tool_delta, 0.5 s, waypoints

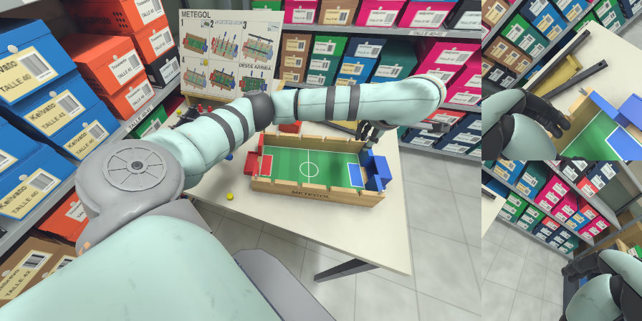R 477 225 68, 0 100 0, 74 0 68, 81, tips 13 -10 103, 18 89 104, 3 90 105. L 311 410 349, -4 99 -13, -22 -14 -97, 34, tips 13 -16 105, 18 -62 105, 3 -62 105. Base. Head 48 49. Camera 552, -7 80 60, 100 9 0

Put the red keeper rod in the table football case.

R501500500 L312459502505500506501t500500500m501500500 B500500500
